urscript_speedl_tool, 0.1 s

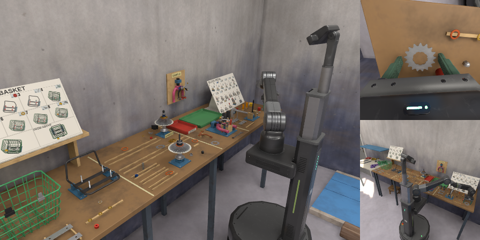R 745 800 2209, 0 100 0, -52 0 -86, 81. Base. Camera 812, 0 38 93, 100 1 0

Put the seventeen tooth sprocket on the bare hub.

speedl(in_tool([0.000, 0.000, 0.000, 0.00, 0.00, 0.00]), a=5)
rq_move(117)
set_base([0.000, 0.000, 0.00])
